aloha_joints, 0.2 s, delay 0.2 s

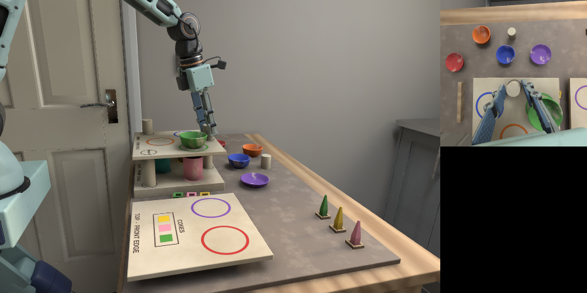R joints -17 17 3 103 -4 45 9, 532 171 163, 25 6 -97, 23 -97 0, 43. Torso joints 328. Base. Camera 331 -643 366, 27 92 -30, 96 -28 2
[-0.293, 0.293, 0.061, 1.797, -0.067, 0.791, 0.163, 0.31, 0.328, 0.000, 0.000, 0.000]

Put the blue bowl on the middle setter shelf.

[-0.286, 0.217, 0.065, 1.756, -0.055, 0.908, 0.149, 0.31, 0.328, 0.000, 0.000, 0.000]
